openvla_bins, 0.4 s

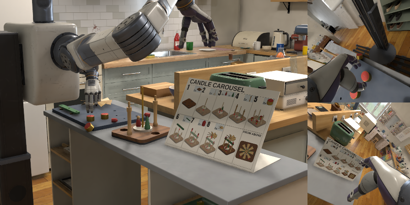R 137 -195 1388, 0 97 23, 80 -14 59, 96, tips 15 -12 123, 21 106 124, 4 106 125, -13 107 122, -28 104 102. L -306 28 1996, 1 97 23, -13 -23 96, 52, tips 15 -13 125, 23 -80 125, 6 -80 125, -10 -40 66, -21 -39 60. Base. Camera 563, 0 -97 -23

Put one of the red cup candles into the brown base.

128 128 128 128 128 128 255 128 128 128 128 128 128 128 128 128 128 128 128 128 128 128 128 144 132 128 128 128 139 128 128 128 128 128 128 128 128 128 128 128 128 128 128 128 128 128 128
